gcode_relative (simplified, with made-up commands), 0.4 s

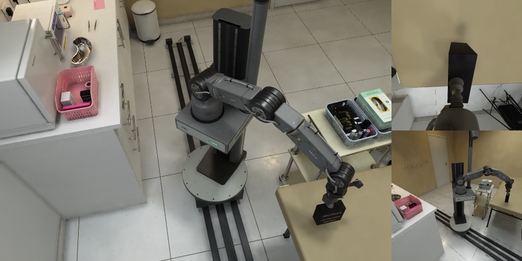R 183 648 866, 7 14 -99, 46 88 16, 0. Base. Camera 831 522 1999, -48 -37 -80, -56 83 -5

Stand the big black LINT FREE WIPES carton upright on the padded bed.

G91 G1 X1.4 Y8.1 Z-39.6 A-4.7 B1.1 C-0.1 S0.0
